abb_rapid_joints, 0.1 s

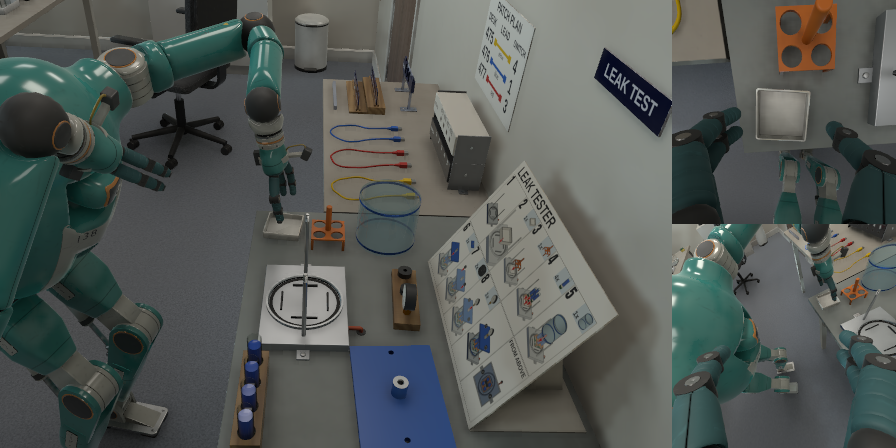R joints 76 68 10 125 -45 92 -85, 320 -142 345, -14 77 -62, 96 -3 -26, 121, tips 0 -70 146, 12 68 147, -12 68 147. L joints 112 81 -82 128 -96 78 -6, 459 214 77, 18 3 -98, 16 -99 0, 94, tips 0 56 145, 12 -55 146, -12 -55 146. Torso joints 358. Base. Camera 797 -786 775, -17 80 -58, 97 25 6
T_ROB_R: MoveAbsJ [76.0,68.0,10.1,125.0,-45.3,92.2,-84.5], vmax, fine, tool0;
T_ROB_R: g_MoveTo 121.0;
T_ROB_R: Set_thumb [0.0,-69.8,146.0];
T_ROB_R: Set_index [11.5,68.3,147.2];
T_ROB_R: Set_middle [-11.5,68.3,147.2];
T_ROB_L: MoveAbsJ [112.3,80.9,-82.1,128.3,-96.3,77.7,-6.5], vmax, fine, tool0;
T_ROB_L: g_MoveTo 93.7;
T_ROB_L: Set_thumb [0.0,56.1,145.1];
T_ROB_L: Set_index [11.5,-54.7,146.4];
T_ROB_L: Set_middle [-11.5,-54.7,146.4];
Set_torso [357.6];
Set_base [0.0,0.0,0.0];

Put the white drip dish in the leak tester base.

T_ROB_R: g_MoveTo 103.2;
T_ROB_R: Set_thumb [0.0,-59.8,145.0];
T_ROB_R: Set_index [11.5,58.3,146.2];
T_ROB_R: Set_middle [-11.5,58.3,146.2];
T_ROB_L: MoveAbsJ [108.4,80.1,-83.5,128.6,-101.2,75.1,-5.4], vmax, fine, tool0;
T_ROB_L: g_MoveTo 93.9;
T_ROB_L: Set_thumb [0.0,56.2,145.1];
T_ROB_L: Set_index [11.5,-55.3,146.2];
T_ROB_L: Set_middle [-11.5,-55.3,146.2];
Set_base [0.3,-0.1,0.0];
